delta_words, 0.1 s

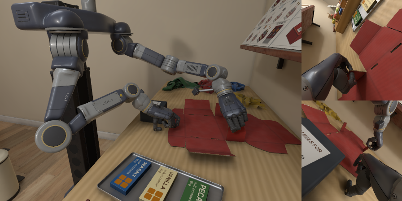R 74 372 648, 24 97 -1, 97 -24 -4, 31, tips 16 15 107, 16 79 108, 6 44 74, -10 40 66, -21 39 60. L 313 326 557, 37 93 -6, 16 0 99, 0, tips 18 -36 106, 20 -50 107, 6 -44 72, -10 -40 65, -21 -39 58. Base. Camera 378, 0 34 94, 100 1 0

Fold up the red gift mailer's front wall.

R right 0t500500500i500500500m500500500r500500500l500500500 L up 9 away 2 tipaway 0t501489494i502510493m500500497r500500497l501500497 B500500500
